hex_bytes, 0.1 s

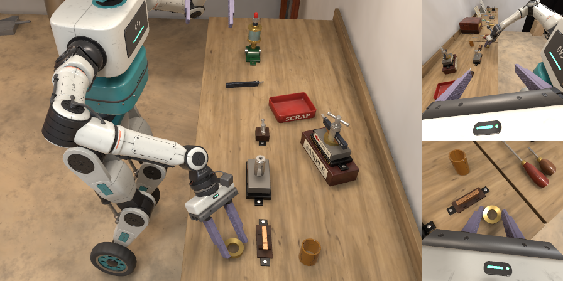R 65 956 618, 41 81 -42, -72 0 -69, 54. L 0 675 1274, 0 47 -89, -99 -14 -7, 128. Base. Camera 979, 1 69 73, 100 -1 0

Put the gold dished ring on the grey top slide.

82E79E7728367FC7B4A73800800800800800800000800800800
